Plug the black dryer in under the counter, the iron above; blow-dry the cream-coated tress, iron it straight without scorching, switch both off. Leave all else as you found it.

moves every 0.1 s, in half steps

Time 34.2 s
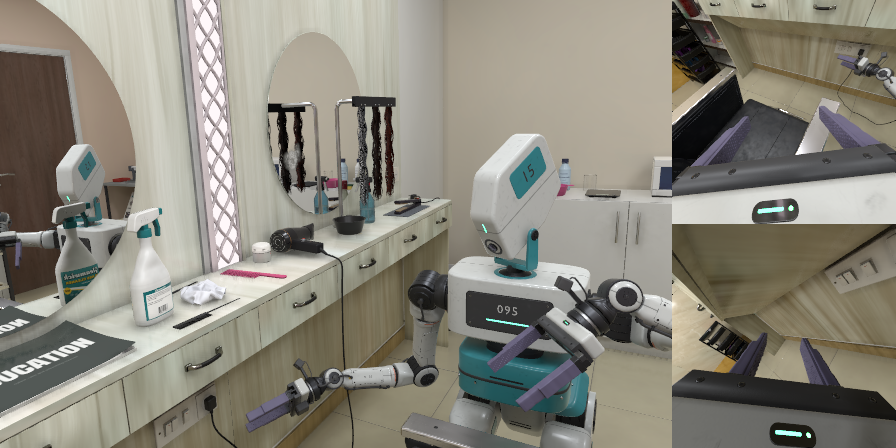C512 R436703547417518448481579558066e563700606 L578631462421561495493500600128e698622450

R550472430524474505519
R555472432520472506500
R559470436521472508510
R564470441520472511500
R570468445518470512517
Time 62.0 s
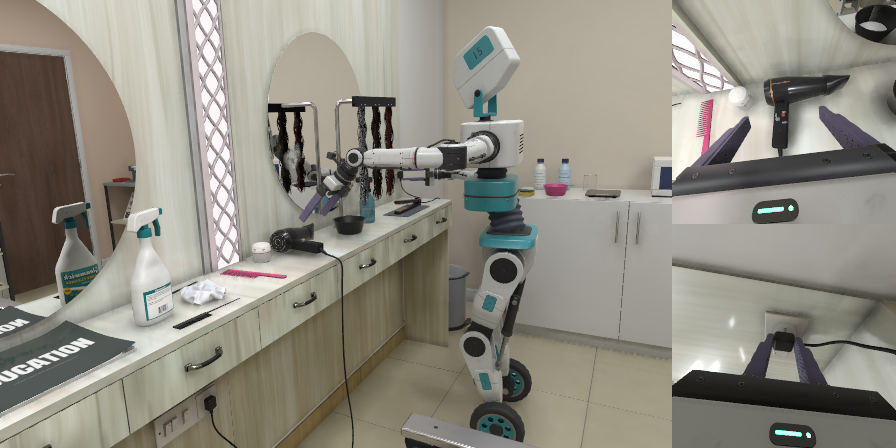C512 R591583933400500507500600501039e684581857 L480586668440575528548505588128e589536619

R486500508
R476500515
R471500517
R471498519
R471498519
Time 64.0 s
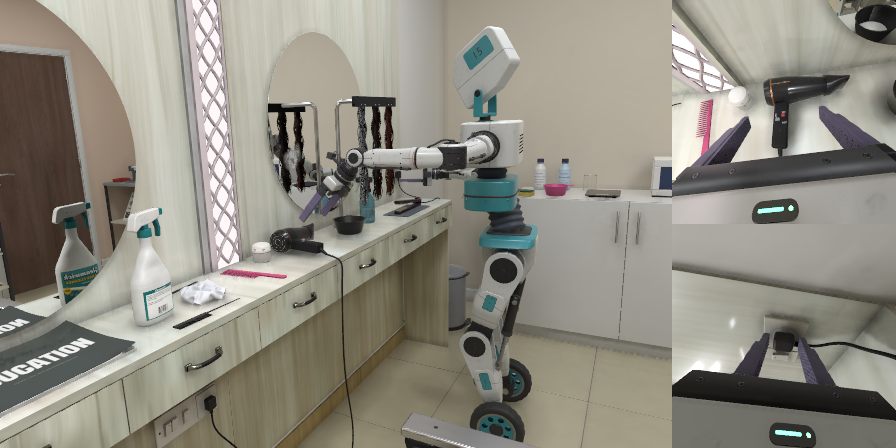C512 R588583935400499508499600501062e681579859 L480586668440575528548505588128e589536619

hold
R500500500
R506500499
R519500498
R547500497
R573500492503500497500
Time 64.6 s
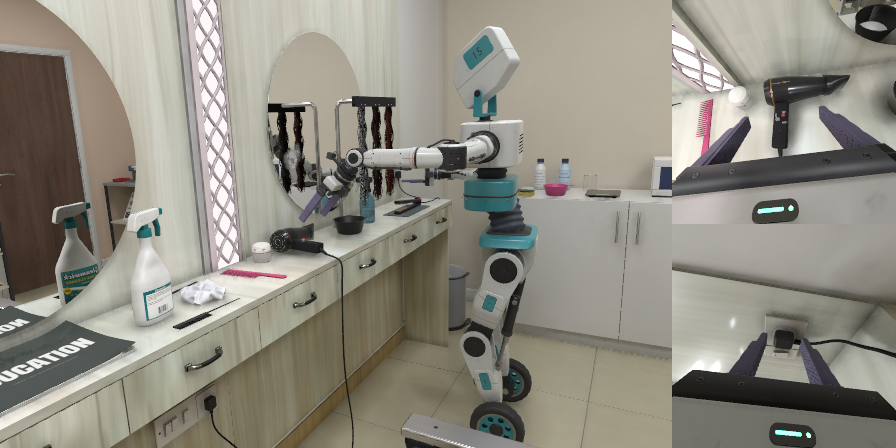C512 R593583934400499508499600501062e684580858 L480586668440575528548505588128e589536619

R580498484510496493500e558506487
R573496476519490489500
R560496473527486486500
R551494473530484484500
R550494474530484484500
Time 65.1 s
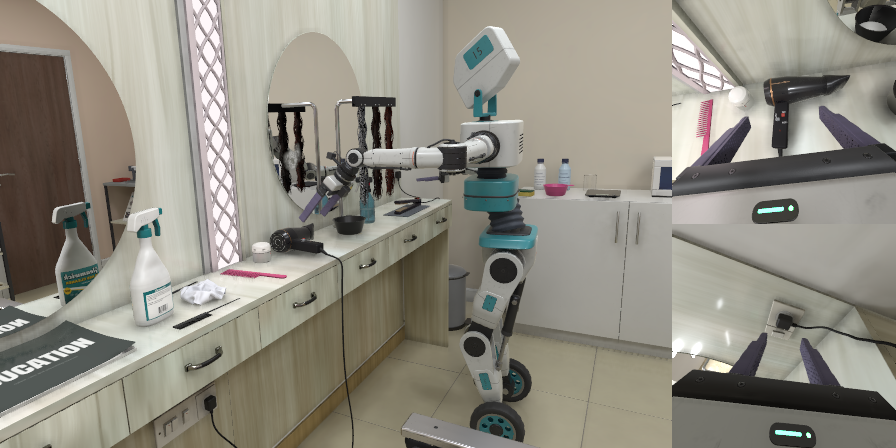C512 R612582929400509500509598520062e699578856 L480586668440575528548505588128e589536619

R550494474530486484500
R549496472530486484500
R549496472529484483500
R548496474529484483500
R548494474530484484500
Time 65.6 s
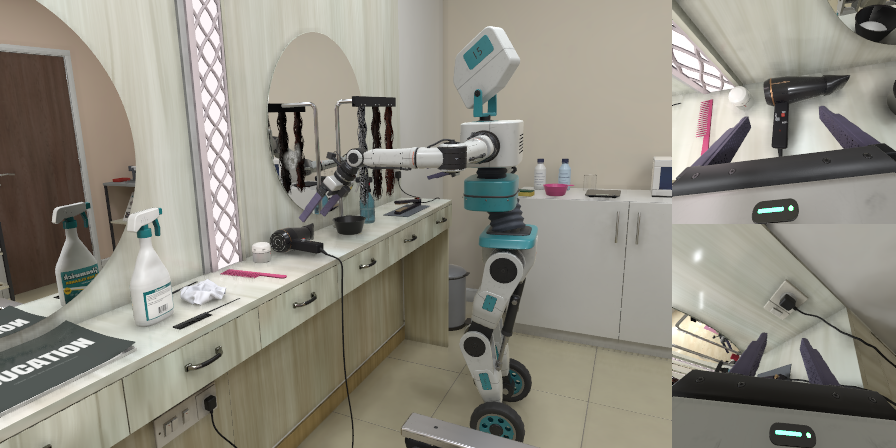C512 R626581922404526492519585549062e710573855 L480586668440575528548505588128e589536619

R550496474530486484500
R550496475529486483500
R550496475529484483500
R549496476530484484500
R541498475528484485500
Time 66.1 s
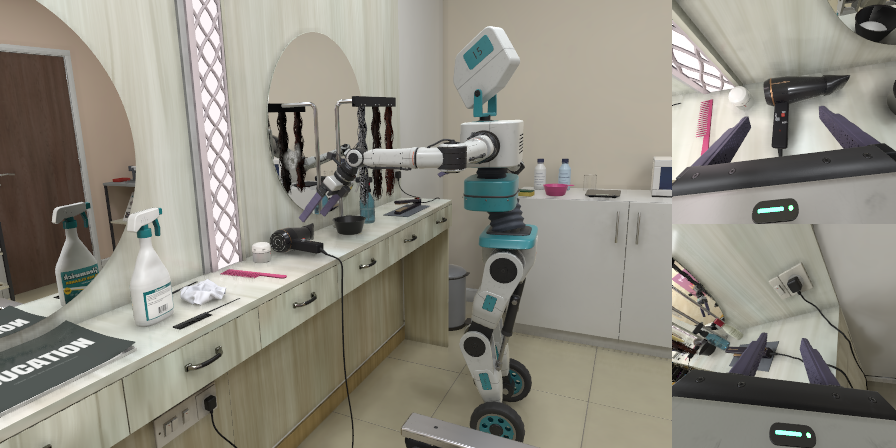C512 R640579915410543489522564574062e718570852 L480586668440575528548505588128e589536619

R532500473527480488500
R518504472526476490500
R505508472525474491497
R488512473522470495497
R474514472517468499500
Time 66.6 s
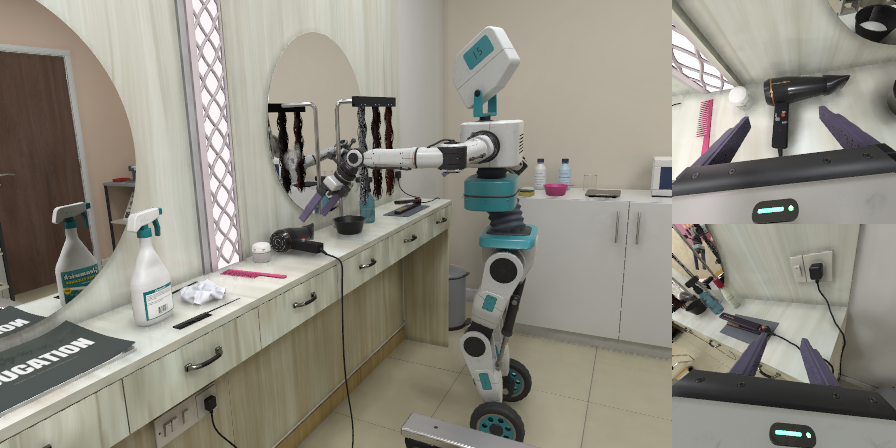C512 R643581907418554482507542591059e720568852 L480586668440575528548505588128e589536619

R465516472515466500500
R461518471514466502500
R459518472514466502500
R459518472514466502497
R460518474514466502500
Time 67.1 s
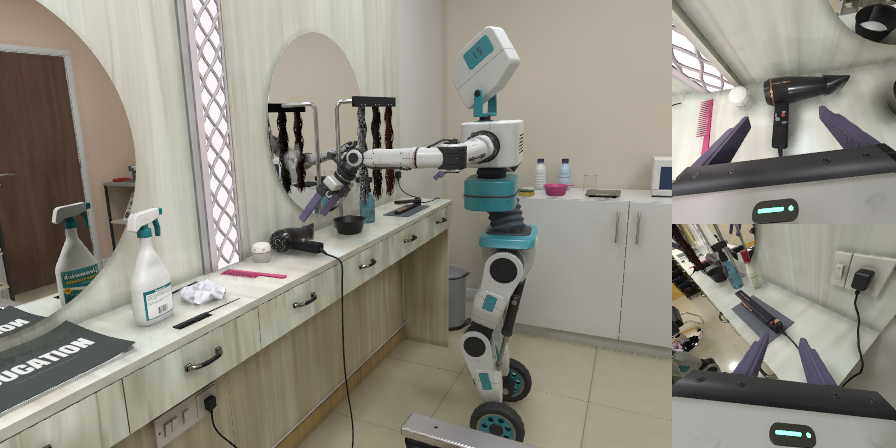C512 R633586900426556464476529593056e714564858 L480586668440575528548505588128e589536619

R458518475514468502500e469484525
R458520475514468502500
R460520474514466502500
R462520473514466502500
R461520476516468502497
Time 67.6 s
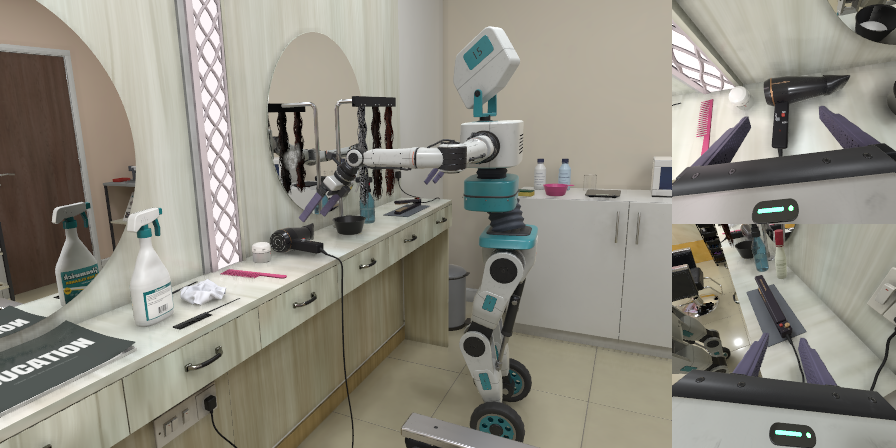C512 R622591892439561449447516583056e705558865 L480586668440575528548505588128e589536619

R461522476515468500500
R463520475513466501495
R461520476514466502500
R461520476514466502500
R461520476514466502500
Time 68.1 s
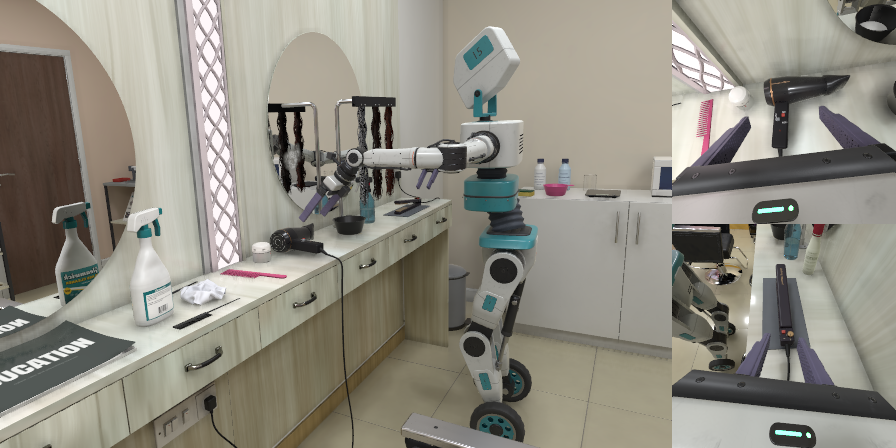C512 R611597885456567441422505563051e688561868 L480586668440575528548505588128e589536619

R462518478514470502500e445502505
R476512486509482500500e469496503
Re494496501
hold
hold
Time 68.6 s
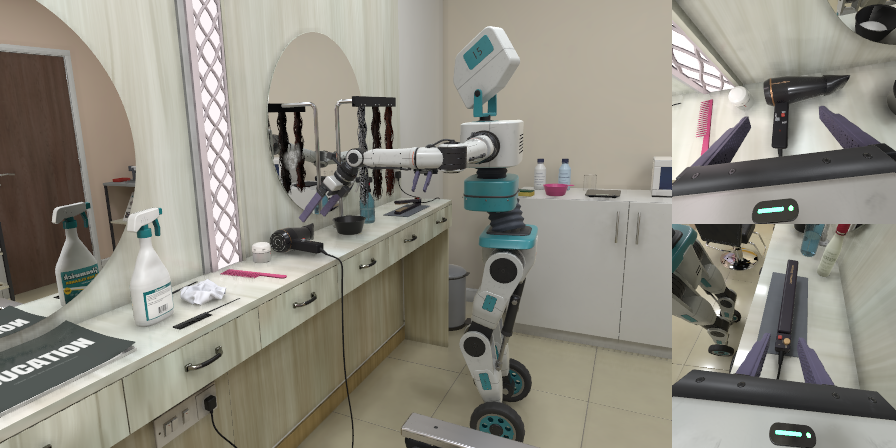C512 R606599882464571439414500551051e681561868 L480586668440575528548505588128e589536619

R485504487500500500489
R473510475500500500479
R468514468
R469514470498500501476
R477516477
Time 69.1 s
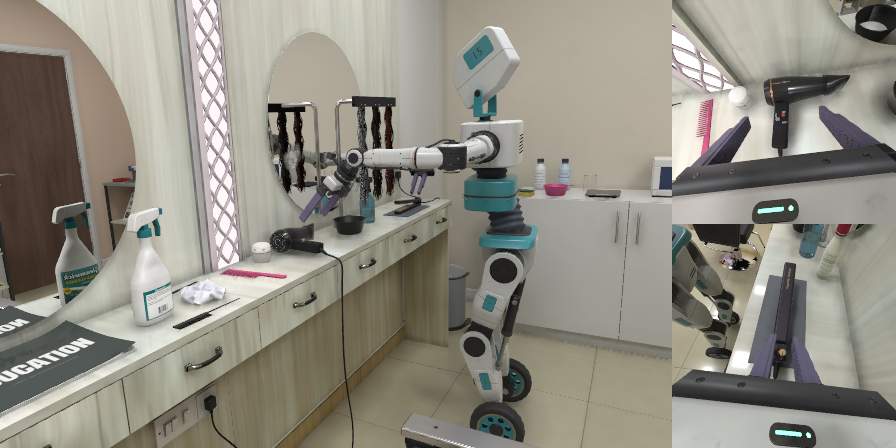C512 R600602876464571439414500551027e679563867 L480586668440575528548505588128e589536619

R488518488
R496518495
R498518501
R503512507
R508504512
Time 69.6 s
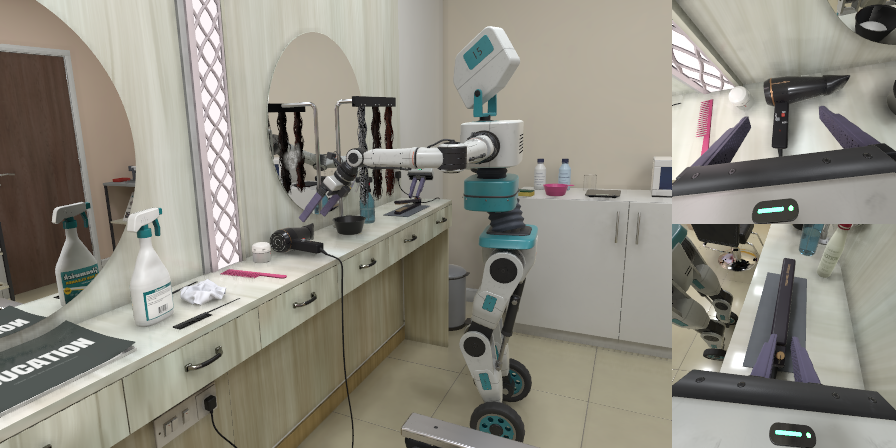C512 R598606875464570439414500551027e679565866 L480586668440575528548505588128e589536619

R509500516
R509500516
hold
R504498505502500499509
R507486506
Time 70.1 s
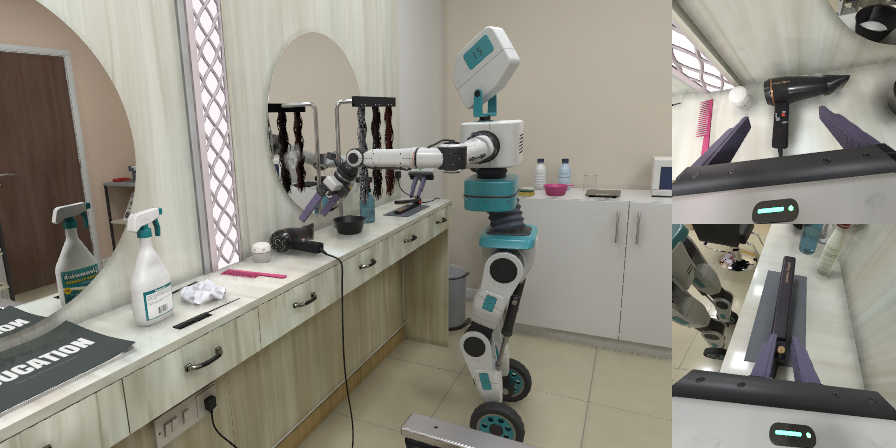C512 R600606877464570439414500551027e678564867 L480586668440575528548505588128e589536619

R513476510500500500534
R523482516
R529496522
R522502514
hold
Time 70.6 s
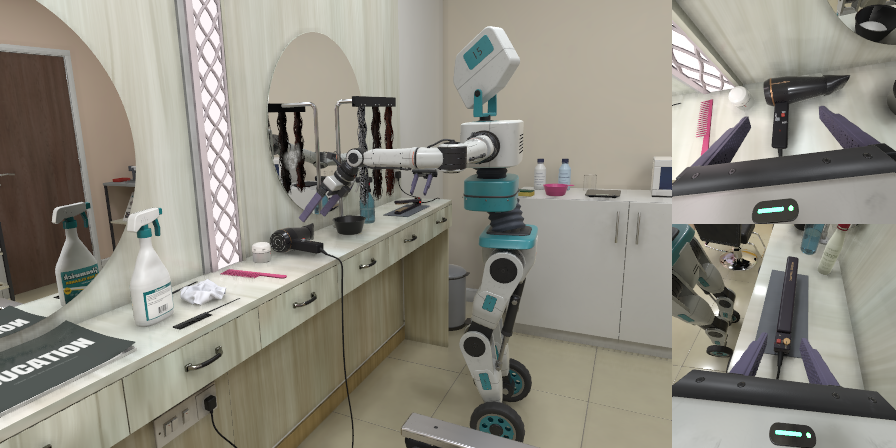C512 R605603881464570439414500551061e681562868 L480586668440575528548505588128e589536619

hold
hold
L496522506500500500473
L493546514500502500460
L490556517500502500460
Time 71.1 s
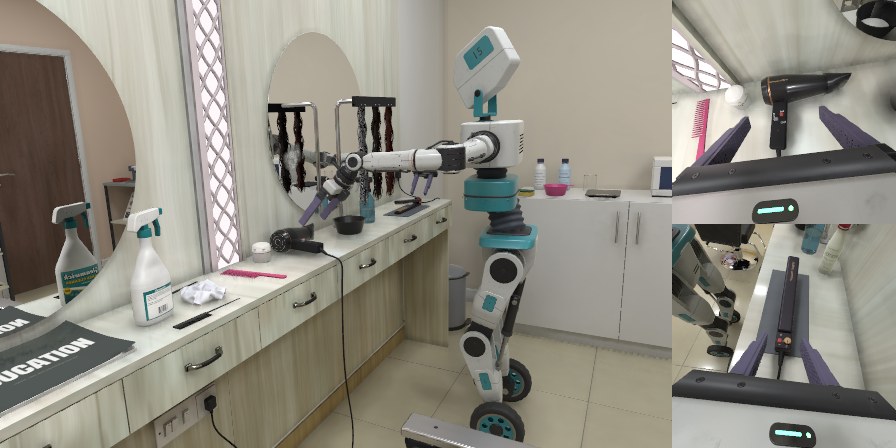C512 R606603881464570439414500551061e681562868 L479590669441575529548505587128e588537620

L492552517500502500460
L493546514500502500460
L494542511500502500467
L494534505
L494526505
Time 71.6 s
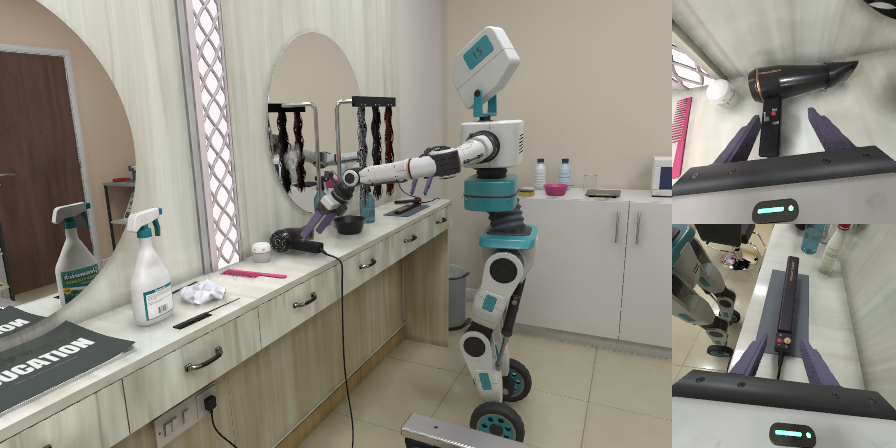C512 R605603881464570439414500551061e681562868 L477603673441575530550505587082e584540622

L490514507
L484504509
L481500511
L481500511
L488500508
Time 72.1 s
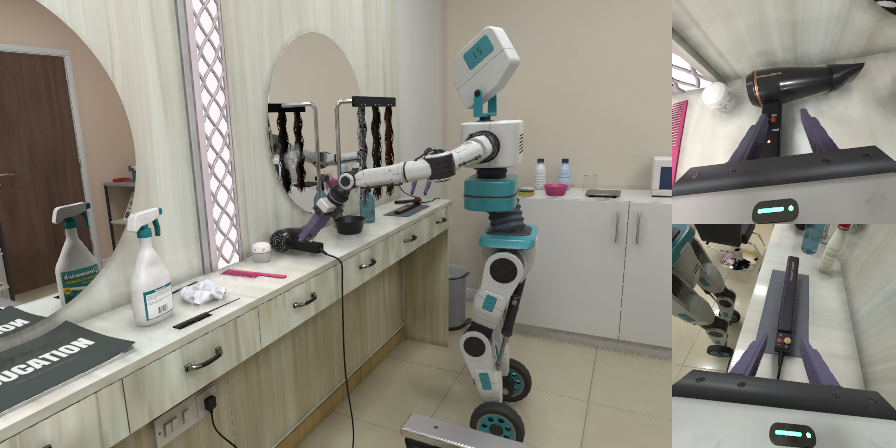C512 R605603881464570439414500551061e681562868 L473604675441575529549505587061e581543625

L495496504
L500486500
L500474496499504498505
L496480482493508490500
L490496474488512483509
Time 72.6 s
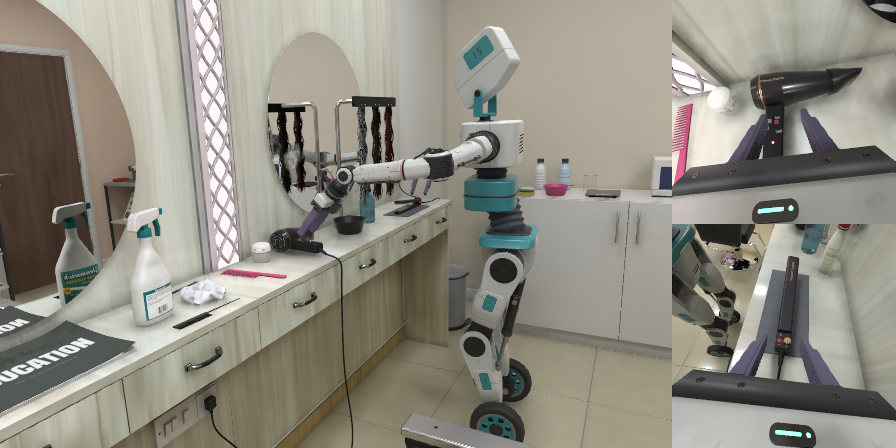C512 R606603881464570439414500551061e681562868 L472600673444578529552505585062e580542626

L487508471487516482500
L488508473488516483500
L493504484493510490500
hold
hold
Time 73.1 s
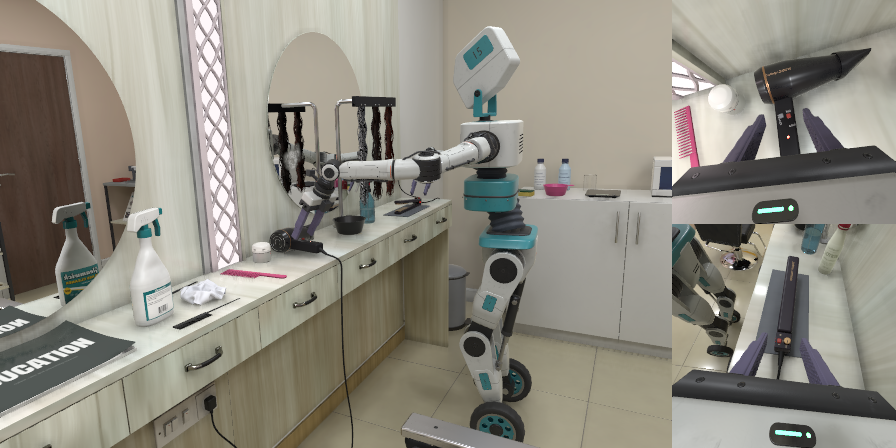C512 R605603881464570439414500551061e681562868 L470602668457586529561504579070e573544633

hold
L495522502498498501494
L489544505498498501493
L488546508
L490534507
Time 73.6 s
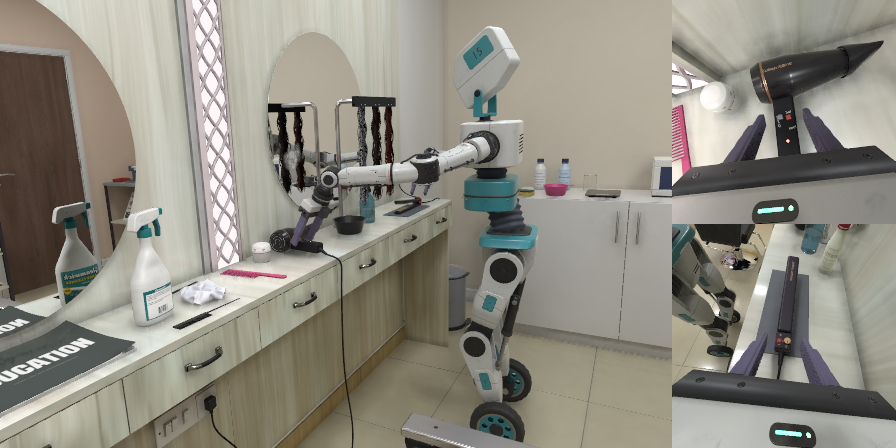C512 R605603881464570439414500551061e681562868 L468609669457586528561505579064e571546635

L492528506
L491524504
L495516502
L498506501
hold
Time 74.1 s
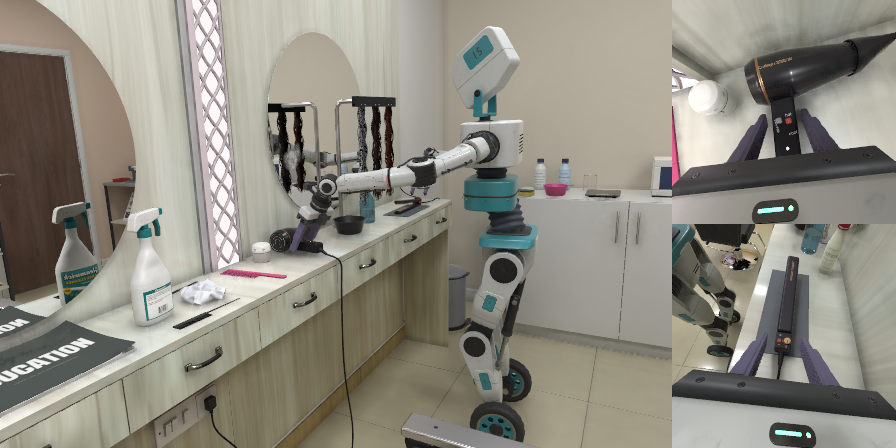C512 R605603881464570439414500551061e681562868 L467614670456586527561505579063e570549638

L500498500500500500460
L500500500500500500460
L500500500500500500460
hold
hold
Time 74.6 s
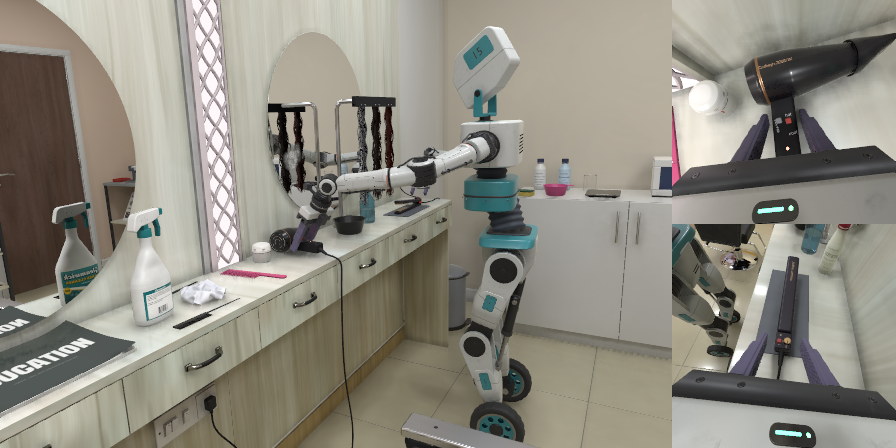C512 R605603881464570439414500551061e681562868 L467614670456586527561505579046e570549638

L500500500500500500460
L499500498498500501490
L499500498498500501490
L499498498500500500490
L499492498
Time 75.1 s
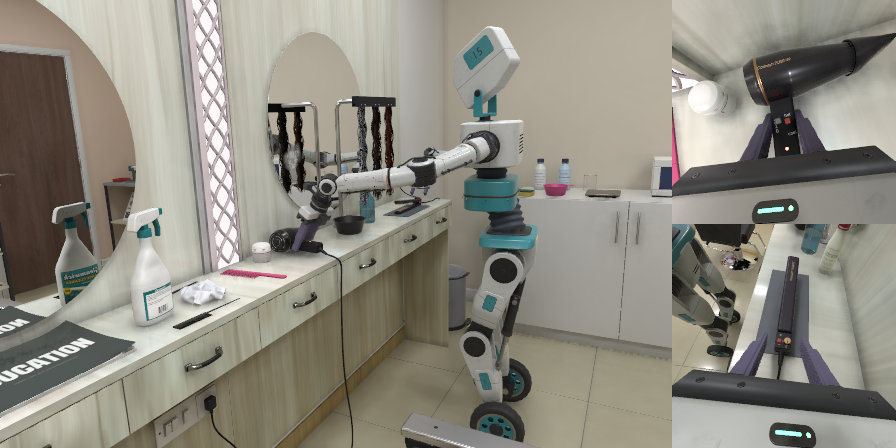C512 R605603881464570439414500551061e681562868 L467614670457586528561505579040e569549638

L502484499
L505466498
L511448495
L515438493
L515446493
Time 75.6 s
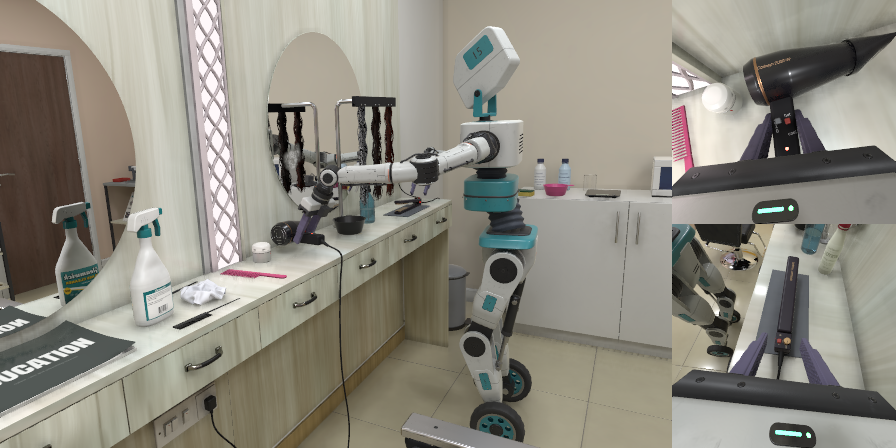C512 R605603881464570439414500551061e681562868 L469605669457586527561506579040e572545634

L507466497
hold
hold
hold
hold
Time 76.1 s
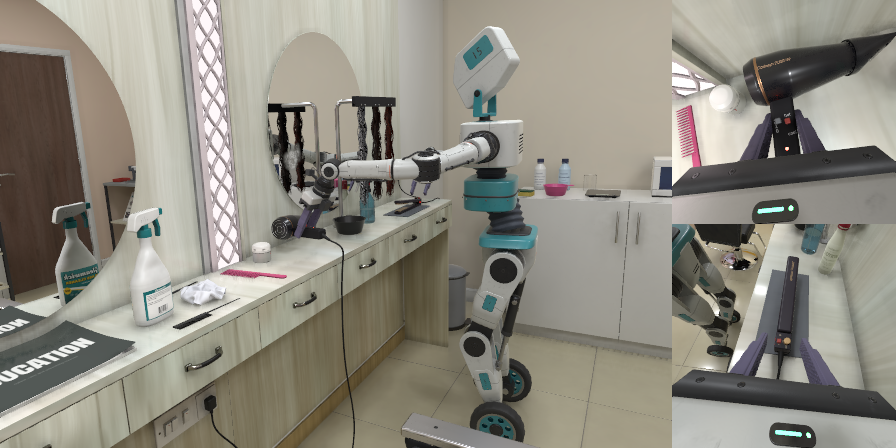C512 R605603881464570439414500551061e681562868 L470602668457586527561506579040e572544633

hold
L503494501
hold
hold
hold
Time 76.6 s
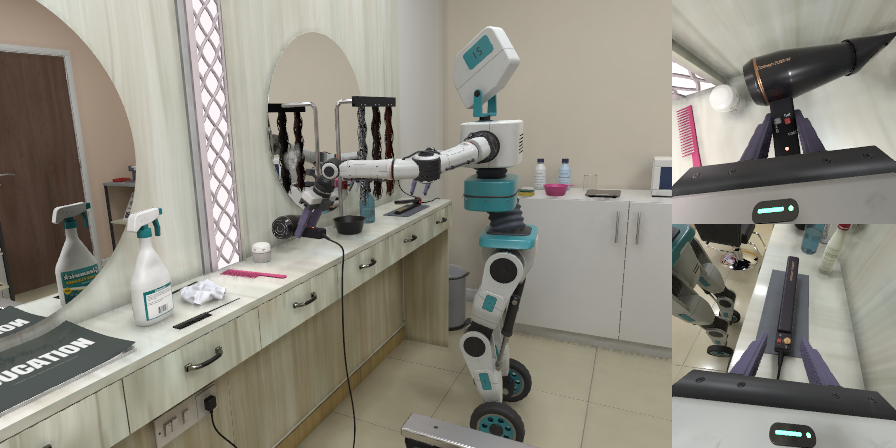C512 R605603881464570439414500551061e681562868 L470601668457586527561506579040e573544633

hold
hold
hold
hold
hold
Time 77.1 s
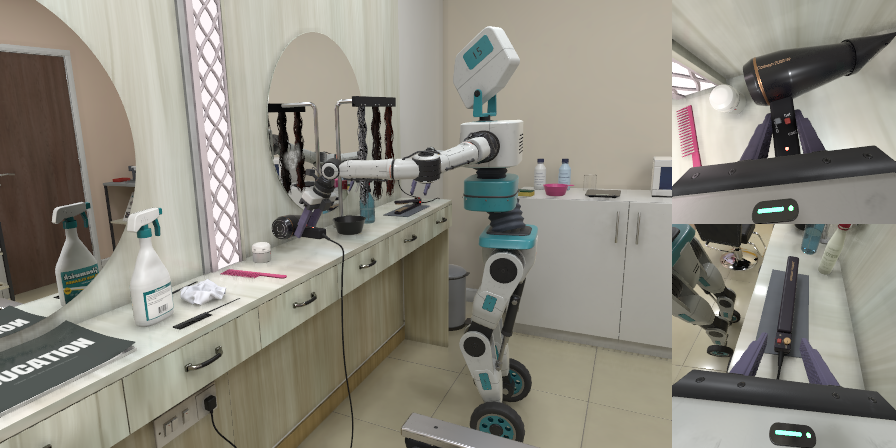C512 R605603881464570439414500551061e681562868 L470601668457586527561506579040e572544633

L537490490503494501500
L574486478504490500500
L590484471504490500500
L590486475505490498500
L588488476505488496500
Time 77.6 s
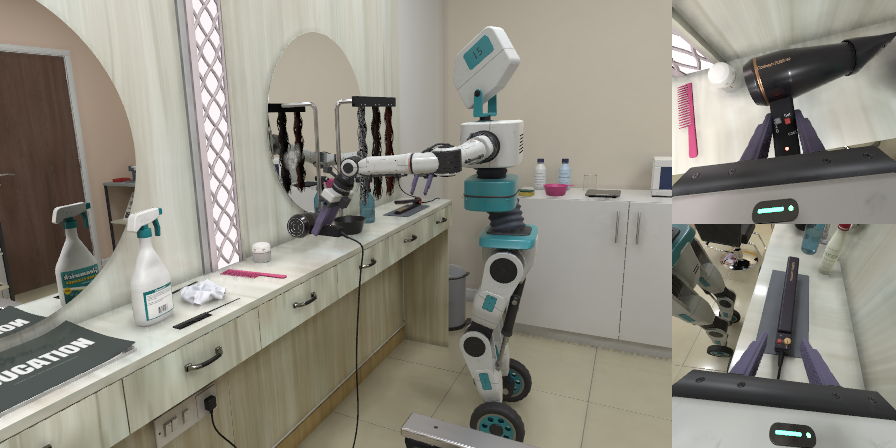C512 R605603881464570439414500551061e681562868 L487599663454585525554504584040e588537620

L587488474503488497500
L589486474503490497500
L590488475505490496500e577464470
L587488474505488498500e580464478
R500500500 L587486474504488498500e582460483
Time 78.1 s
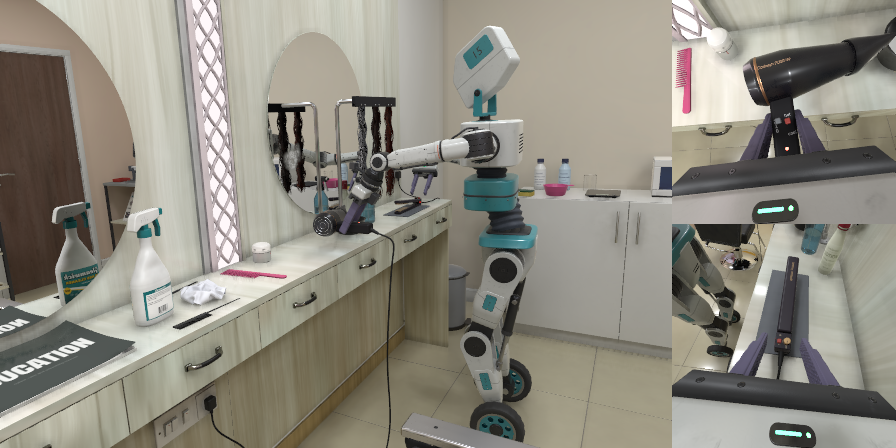C512 R605603881464570439414500551061e681562868 L510596657454586522545501590040e609526611

L591488473503488497500e583462489
L582486477504490498500
L551492486
L518496496502498499500
hold
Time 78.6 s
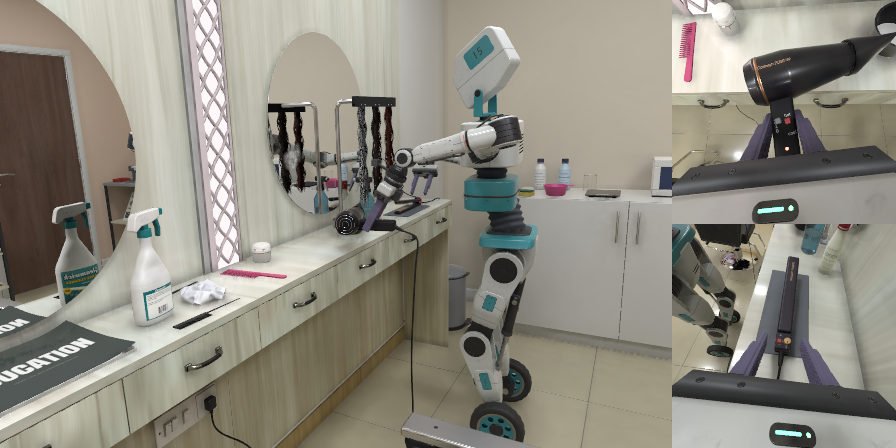C512 R605603881464570439414500551061e681562868 L527595652454587520538499592040e624519610

hold
hold
hold
L500486500502500504500
L500474500502500505500
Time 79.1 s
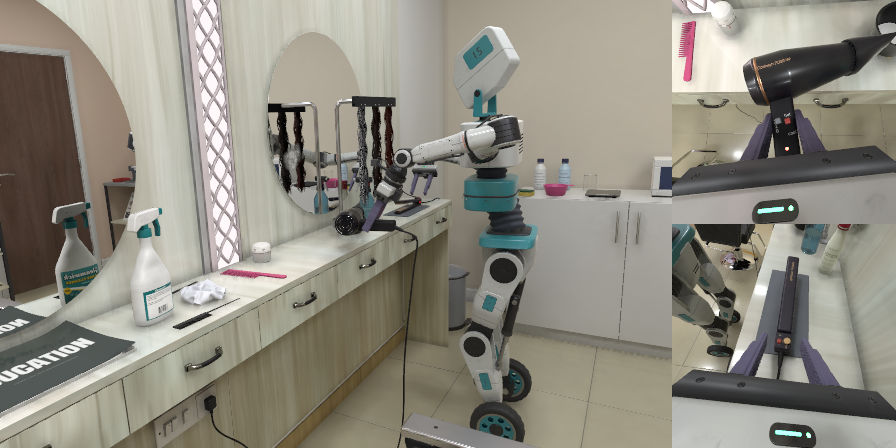C512 R605603881464570439414500551061e681562868 L526594652454587520538499592040e625519610

L500470500502500505500
L500472500502500505500
L500474500502500505500
L500472500502500505500
L501470502502500505500
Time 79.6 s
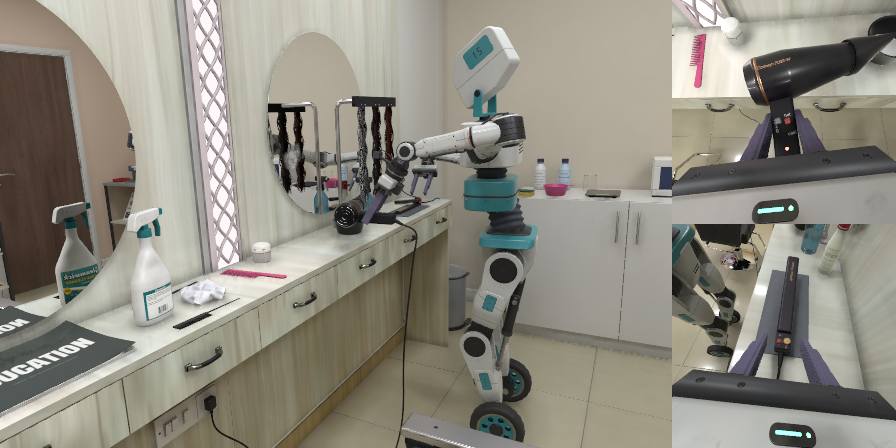C512 R605603881464570439414500551061e681562868 L526588652451585520538500592040e628518610

L499470503502500505500
L499472503502500505500
L500472500502500505500
L500472500502498505500
L500470500502498505500
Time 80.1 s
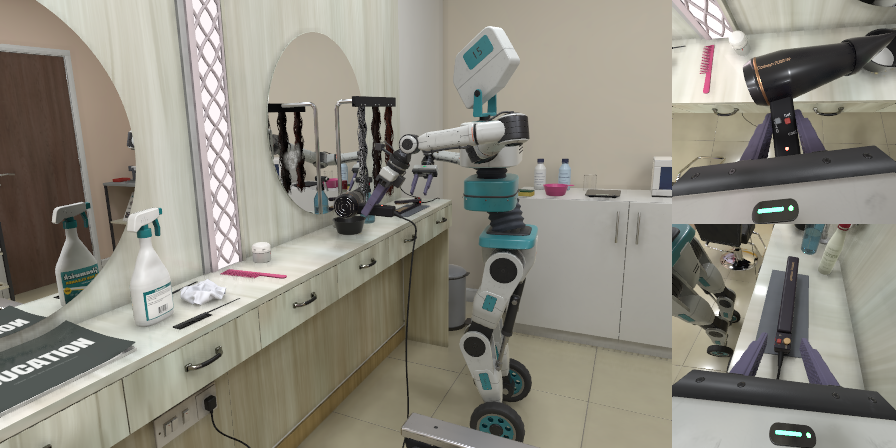C512 R605603881464570439414500551061e681562868 L526581652447582521538501593040e631517610

L501470502502500505500
L501470502504500505500
L498470501503500507500e511510500
L498470501503500507500
L500470500502500505500
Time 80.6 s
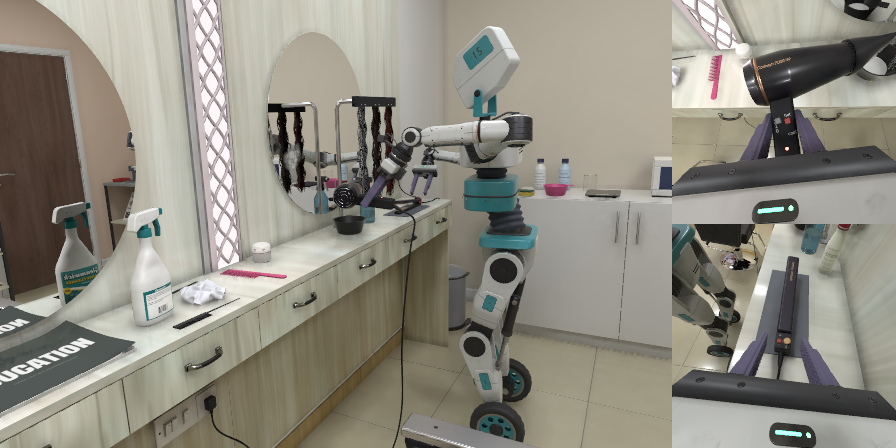C512 R605603881464570439414500551061e681562868 L526573652444580522538501593040e634518610

L500468500502500505500
L500468500502500505500
L501470502503500507500
L499470503
L498468501502500505500
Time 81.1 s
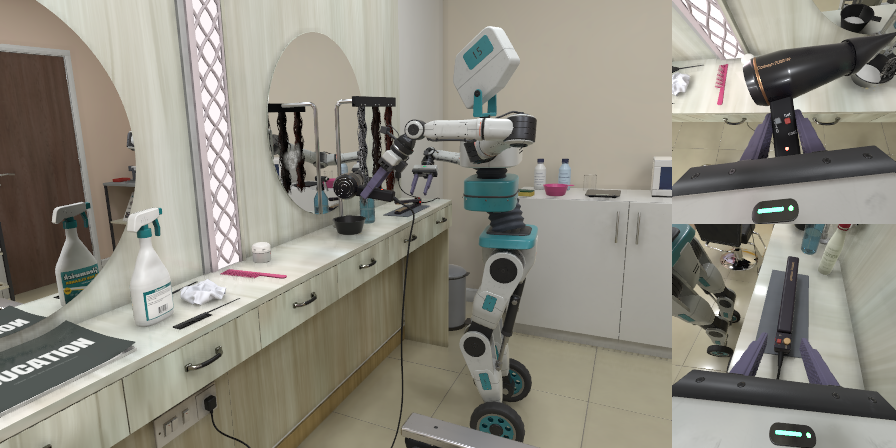C512 R605603881464570439414500551061e681562868 L525566652440577523538502593040e636518610

L498468501503500507500
L500466500503500507500
L501466502502500505500
L498468501502500505500
L498468501503500507500
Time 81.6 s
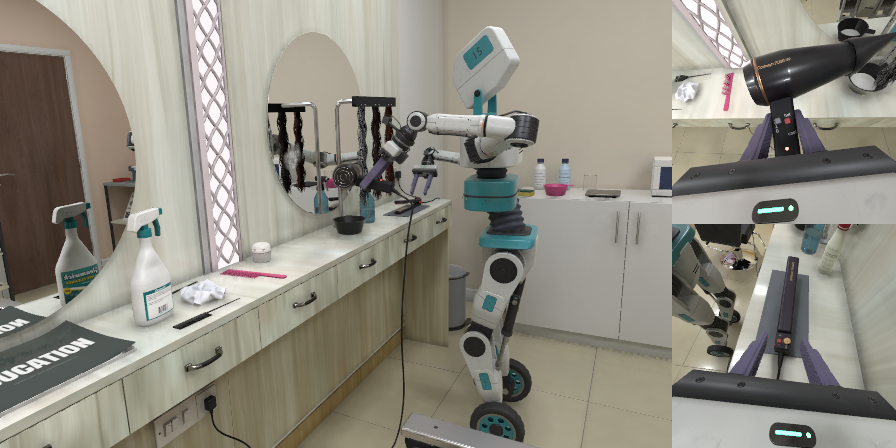C512 R605603881464570439414500551061e681562868 L525558652437574523538503593040e637518610

L500468500503500507500
L501466502503500507500
L500466500
L498466501502500505500
L498466501503500507500e502508499
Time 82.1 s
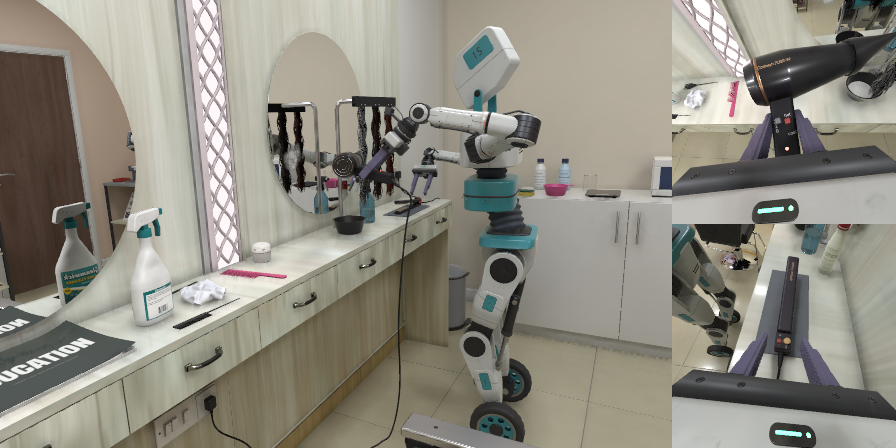C512 R605603881464570439414500551061e681562868 L525550652434571524538504593040e638518610

L499466503503500507500e499512498
L500466500503500507500e500506500
L500468500503500507500
L500468500
L498466501502500505500
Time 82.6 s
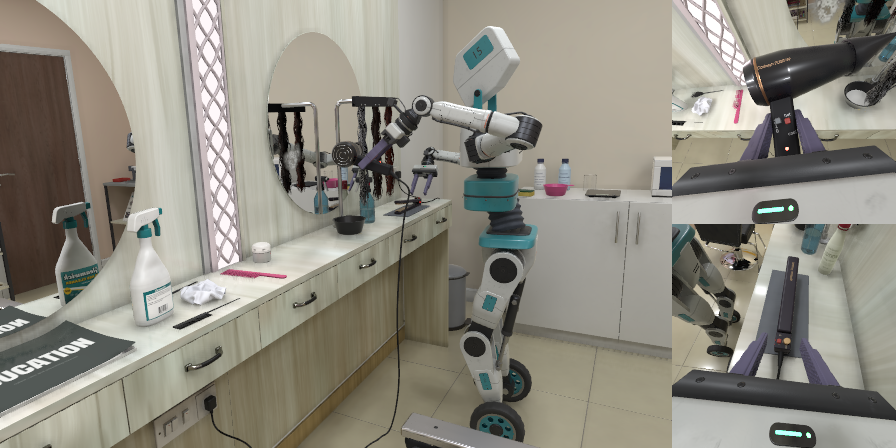C512 R605603881464570439414500551061e681562868 L524542652430567525538504593040e638519610

L499468503503500507500
L501468502503500507500
L501468502505500506500
L498468501504500505500
L498468501502498505500
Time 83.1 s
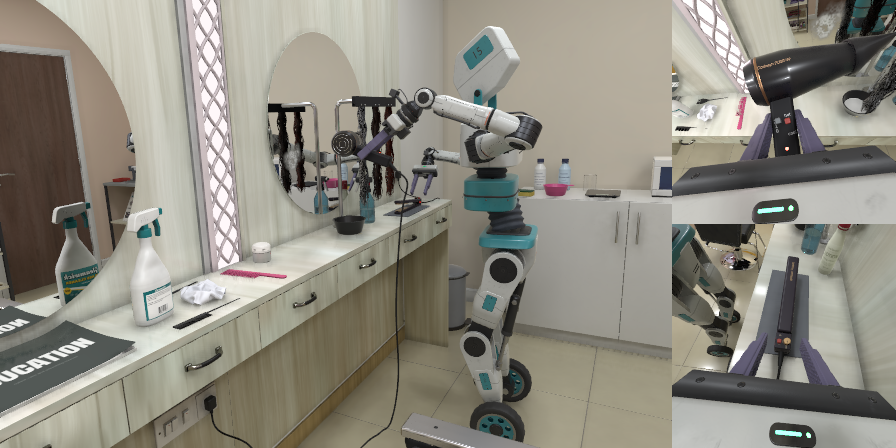C512 R605603881464570439414500551061e681562868 L524534653427563527538504593040e638519610

L498468501502498505500
L501468502503500507500
L500468500503502507500
L500468500502500505500
L501468502502500505500
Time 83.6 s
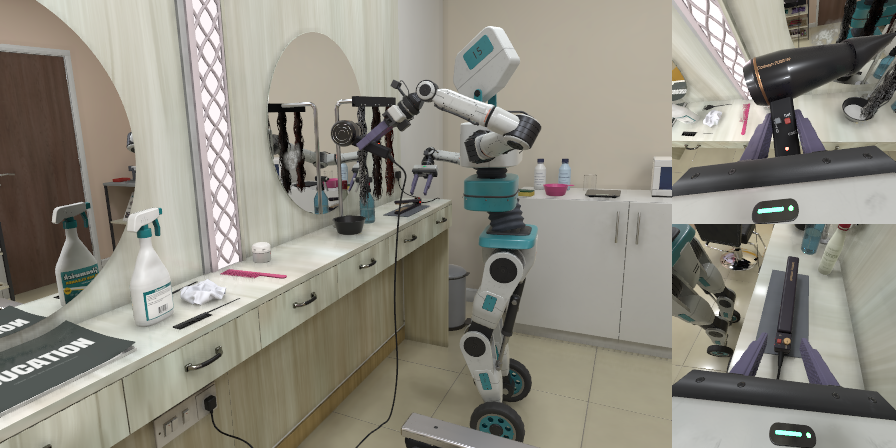C512 R605603881464570439414500551061e681562868 L523526653425560527537505593040e637519610

L499470503503500507500
L498468501503500507500
L500470500502500505500
L500470500502500505500
L498470501502500505500e491502500
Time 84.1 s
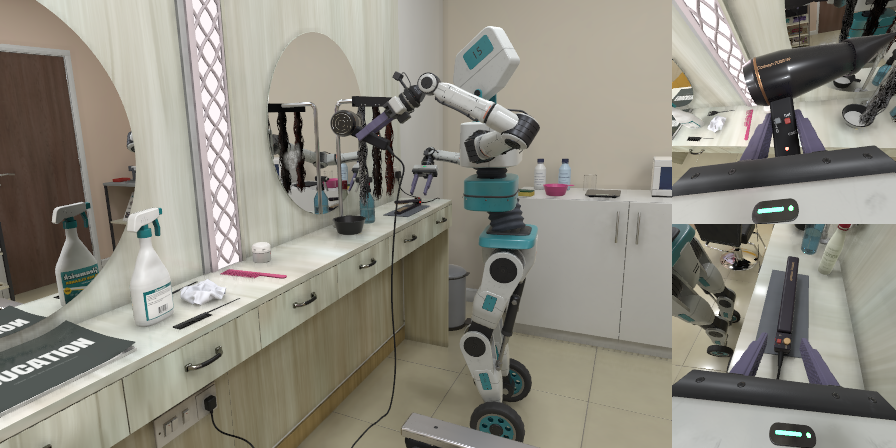C512 R605603881464570439414500551061e681562868 L523519653422556528537506593040e636518610

L499470503502500505500e488504499
L499472503503500507500
L500470500
L500470500502500505500
L500472500502500505500
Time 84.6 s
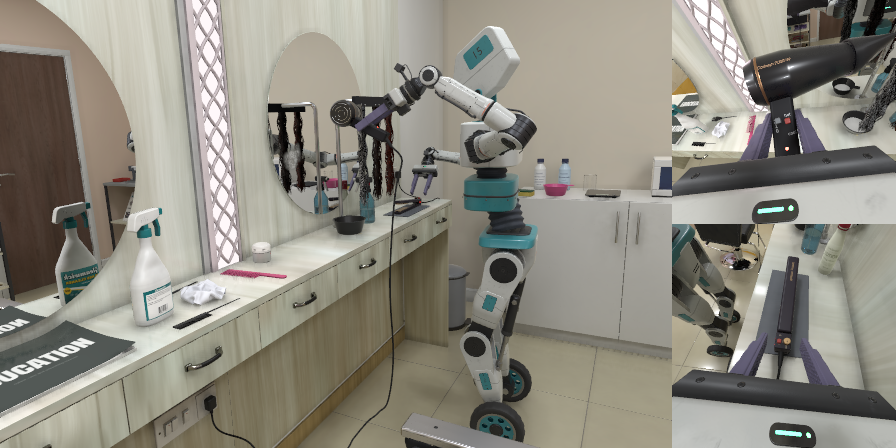C512 R605603881464570439414500551061e681562868 L522512653420553528537506593040e634518610

L498472501502500505500
L500472500502500505500
L501472502503500507500
L501470502
L500472500502498505500
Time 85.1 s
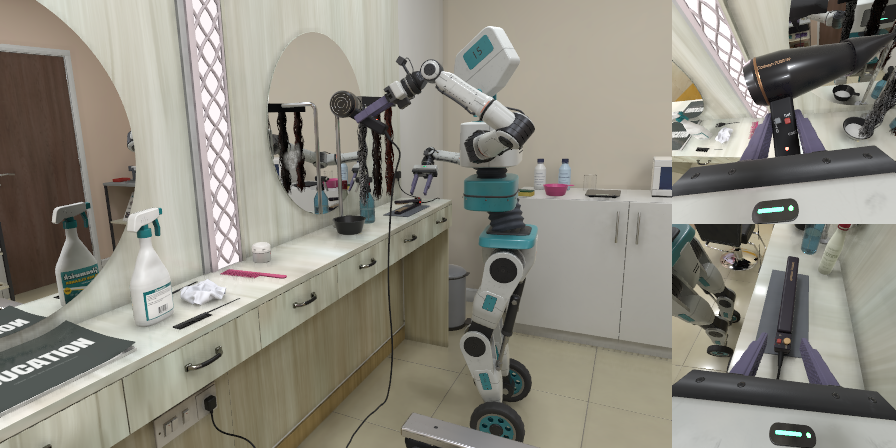C512 R605603881464570439414500551061e681562868 L522506653418550529537507593040e632518610

L498484501
L501492502
hold
hold
hold
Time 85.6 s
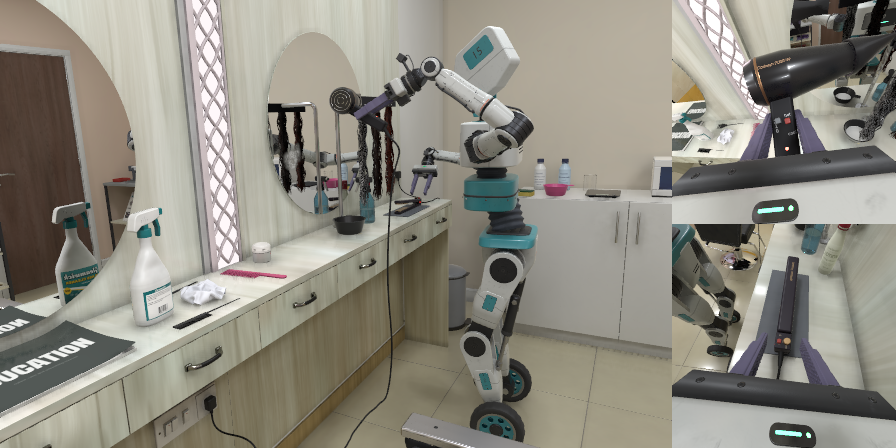C512 R605603881464570439414500551061e681562868 L522503653417549528536507593040e632517610

hold
L502508499502500499500
L502518499
L503522501501500497500
L504520500500500496500
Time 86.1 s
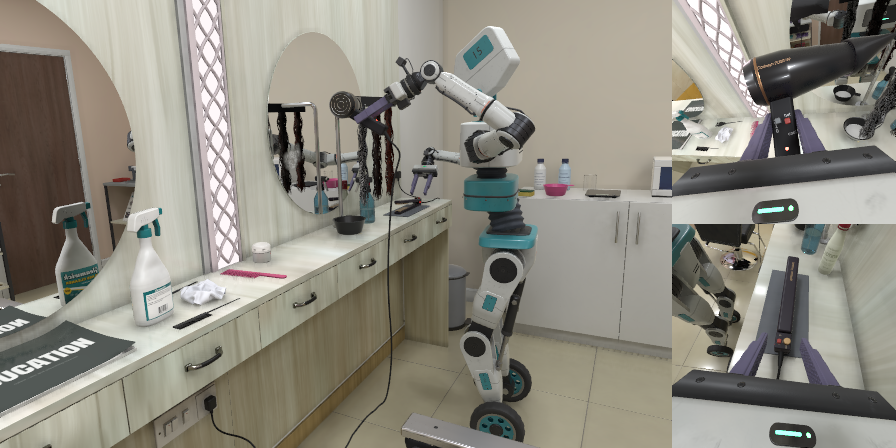C512 R605603881464570439414500551061e681562868 L522507653418550528536506593040e633518610

L504520500
L503520501501500497500
L502522499501500497500
L503522501500500496500
L504522500
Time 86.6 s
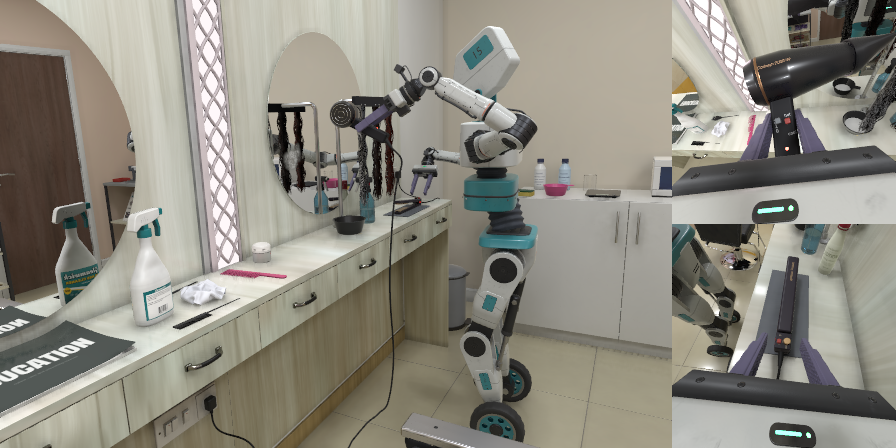C512 R605603881464570439414500551061e681562868 L522514653420554528536506593040e634518610

L504522500499500498500
L504522498499500498500
L503522501500500496500
L503522501
L503522501501500497500
